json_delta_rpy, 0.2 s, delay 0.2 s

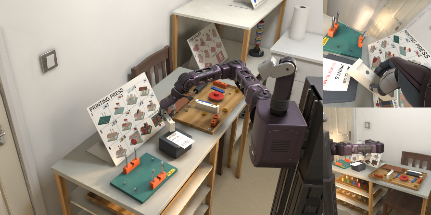R 466 -315 143, 0 0 -100, 93 37 0, 19, tips 12 23 104, 20 54 105, 5 55 105, -9 36 47, -18 35 43. Base. Camera 427 1135 1153, 4 -83 -55, -100 -5 0

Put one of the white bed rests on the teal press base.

{"arm": {"position": {"x": 8.9, "y": 21.0, "z": 4.4}, "rotation": {"roll": 0.1, "pitch": 0.0, "yaw": 1.5}, "grip": 0.05}}
